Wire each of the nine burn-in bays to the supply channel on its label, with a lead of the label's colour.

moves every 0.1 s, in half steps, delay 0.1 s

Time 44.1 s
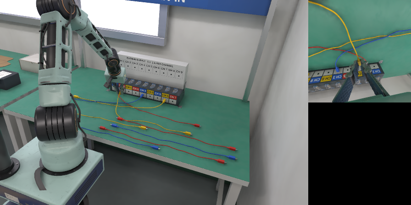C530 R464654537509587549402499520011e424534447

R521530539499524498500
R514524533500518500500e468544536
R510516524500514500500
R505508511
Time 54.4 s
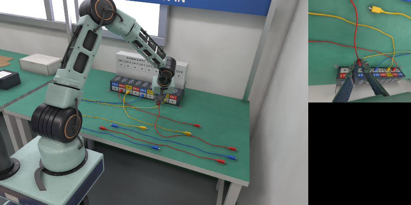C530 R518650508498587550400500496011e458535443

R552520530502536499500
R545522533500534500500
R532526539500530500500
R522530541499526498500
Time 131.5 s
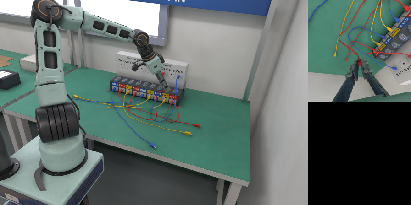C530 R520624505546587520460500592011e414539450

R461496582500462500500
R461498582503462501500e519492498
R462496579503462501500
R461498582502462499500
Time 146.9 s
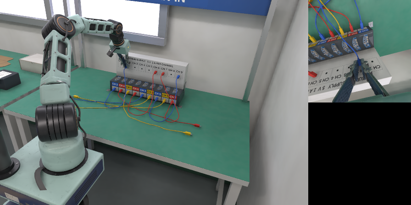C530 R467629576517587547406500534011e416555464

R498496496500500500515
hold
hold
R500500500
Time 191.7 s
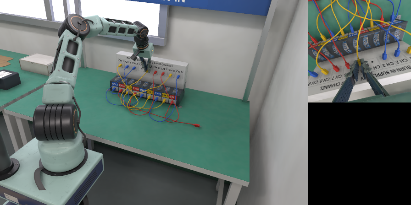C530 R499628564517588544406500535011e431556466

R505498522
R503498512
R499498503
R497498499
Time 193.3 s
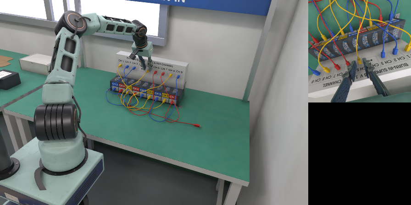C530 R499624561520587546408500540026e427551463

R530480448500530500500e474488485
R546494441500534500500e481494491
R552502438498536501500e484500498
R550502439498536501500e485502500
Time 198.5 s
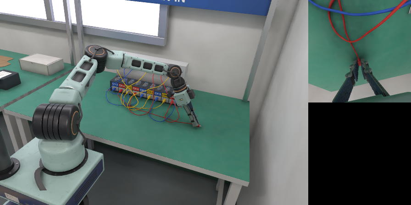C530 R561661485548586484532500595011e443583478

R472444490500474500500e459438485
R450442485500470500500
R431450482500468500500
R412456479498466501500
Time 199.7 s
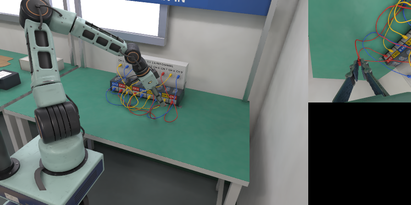C530 R512634486547586519463500593011e402539444

R423470568501474502500e462496468
R423470568501474502500
R426472571500474500500
R429474578500472500500
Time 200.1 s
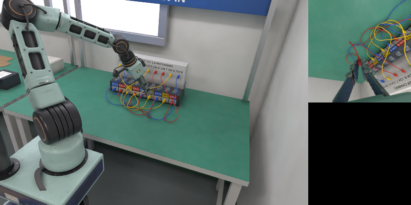C530 R496628501542586527446500584011e394539438

R438480583501472502500
R455486592501472502500e513502514
R469490599501472502500e522508530
R477494604503474501500e532512539
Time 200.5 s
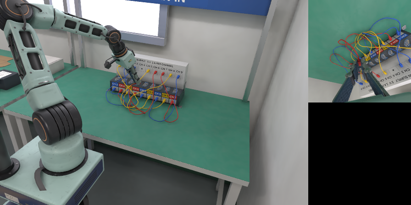C530 R484624520536587535429501571011e396540441

R482496606502474499500e536516543
R485498602502474499500e539518544
R486498600503474501500e541522545
R493502584503476501500
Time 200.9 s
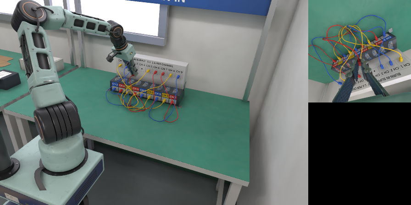C530 R480623543528587540417501556011e404545451

R503508566503480501500
R514514557503480501500
R520518550503480501500
R518518538502484499500
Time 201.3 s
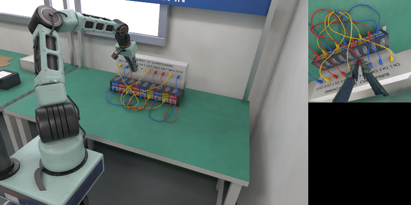C530 R481626557521587545409500542011e414549459

R514512527502488499500
R508508514
R504504505500498500500
hold
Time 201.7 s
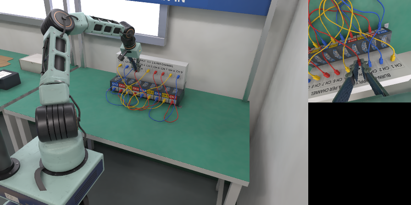C530 R483628562518587547406500535011e418551461

hold
hold
R513500501
R523498503
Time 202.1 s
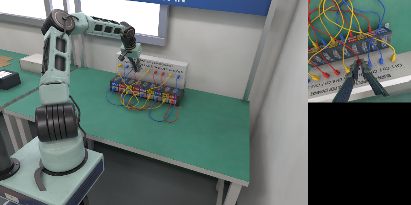C530 R484628562518587546406500535011e418551462

R518500505
R508498509
R504500514
R507500517
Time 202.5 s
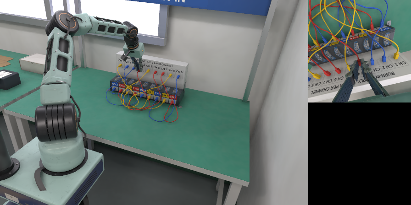C530 R487628565518587546406500535011e421553463

R509500520
R508500523e512522517
R509498526
R511498530
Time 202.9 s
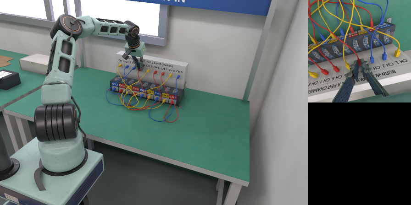C530 R488628567517588545406500535011e424557466

R509500526
hold
R505498511
R501500502
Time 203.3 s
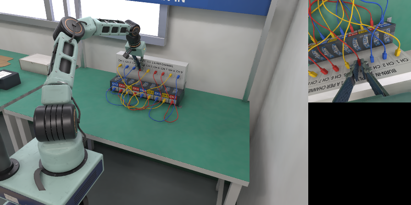C530 R488628568517588544406500535011e424557467

R499498498
R498498496
hold
hold
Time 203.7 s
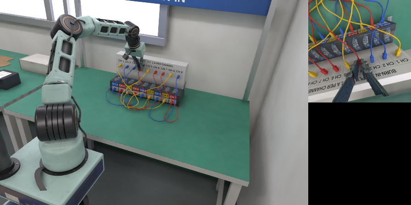C530 R488628568518587546406500535011e423556466

R499498498500500500515
hold
hold
hold
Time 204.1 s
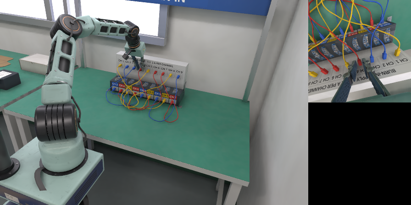C530 R488628567518587546406500535026e423555465

R499498498
R499490494
R498478490
R495464483
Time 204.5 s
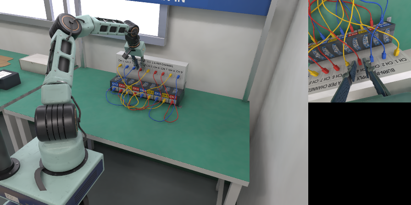C530 R488625566518587547406500535026e422554464

R490450472500500500540
R485440461500500500540e476460465
R483436451500500500540e474456459
R481432445500500500537e474452450
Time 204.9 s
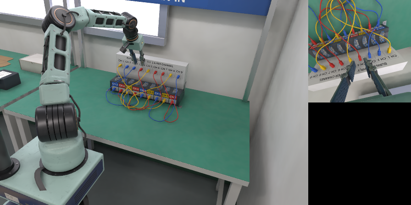C530 R485613558518586547406500535045e418545457

R482428443e479452446
R482434444498500501500e482456449
R484442453e485464456
R488460468
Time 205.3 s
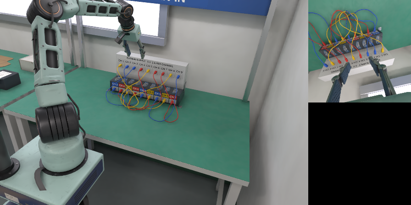C530 R481599547517586547406500535070e413535445

R494476481
R499490492
R499496498
hold
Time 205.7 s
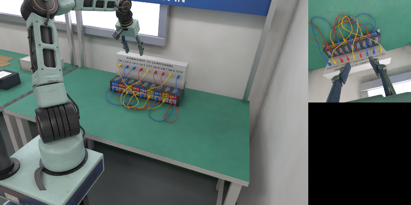C530 R480596544517587547406500535070e413533442

R500500500
hold
hold
hold
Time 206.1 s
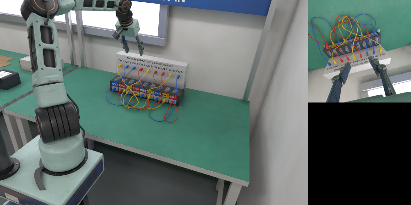C530 R480596544517587547406500535070e413533442

hold
hold
hold
hold
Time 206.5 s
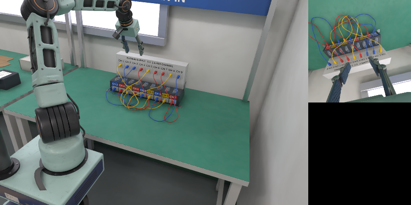C530 R480596544517587547406500535070e413533442

done
